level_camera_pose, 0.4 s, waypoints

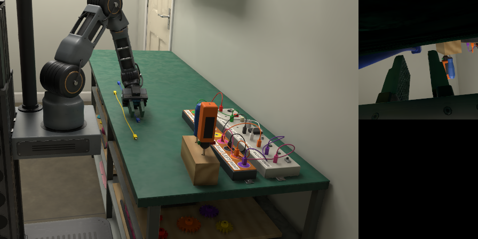R -120 544 1451, 25 49 -83, 96 0 29, 28. Base. Camera 576, 3 36 93, 100 -8 0
R470636613525549417596500529028 B500500500

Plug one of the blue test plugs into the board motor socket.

R470639612525549417596501529028
